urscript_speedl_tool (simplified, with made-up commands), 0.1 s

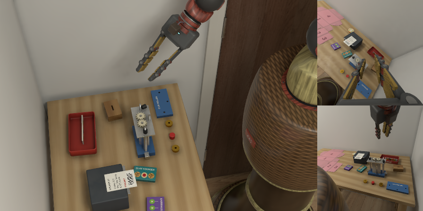R -24 1055 972, -60 73 -31, -72 -34 60, 30. Camera 1359, 0 78 62, 100 0 0

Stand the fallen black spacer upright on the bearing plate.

speedl(in_tool([-0.145, -0.068, 0.157, -0.09, 0.08, 0.14]), a=5)
rq_move(197)
